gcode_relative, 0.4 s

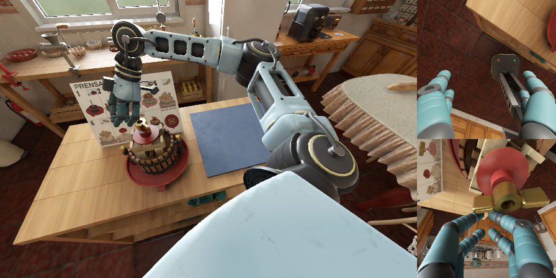R 514 -73 278, 3 52 -85, -100 6 0, 5, tips 18 -11 132, 19 10 131, -19 10 131, -19 -10 131. L 329 310 344, 0 0 -100, 0 -100 0, 112, tips 19 66 131, 19 -66 131, -19 -66 131, -19 66 131. Base. Head -44 52. Camera 108 -50 582, 44 -43 -79, -69 -72 0

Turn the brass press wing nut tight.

T1 G91 G1 X-22.2 Y-46.6 Z-0.5 A0.0 B0.0 C0.0 S5.2
T1 M100 (thumb) 0.0 0.1 -0.4
T2 G91 G1 X-0.9 Y-0.5 Z0.4
